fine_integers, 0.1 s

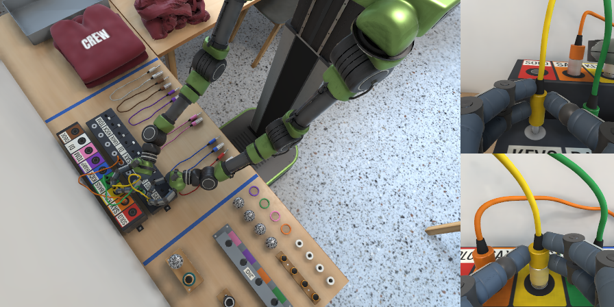R 765 -64 881, 99 1 -15, 2 -100 8, 10, tips 0 -14 145, 12 12 146, -12 15 147. L 690 39 841, 100 -1 -2, -1 -100 -3, 7, tips 0 14 145, 12 -9 146, -12 -11 146. Base. Camera 696 354 2020, -29 -22 -93, -77 63 9
76479,-6394,88125,23370,1051,20180,999,0,-1360,14459,1151,1200,14579,-1152,1497,14676,69033,3858,84127,-22298,439,-21839,661,0,1366,14470,1152,-900,14599,-1151,-1111,14604,0,0,0

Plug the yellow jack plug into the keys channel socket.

76430,-6407,87324,23442,1012,20126,0,0,673,13502,1151,-245,13932,-1152,-298,13897,69028,3847,83266,-22353,432,-21776,0,0,-391,13726,1151,604,13909,-1151,637,13811,1,9,2
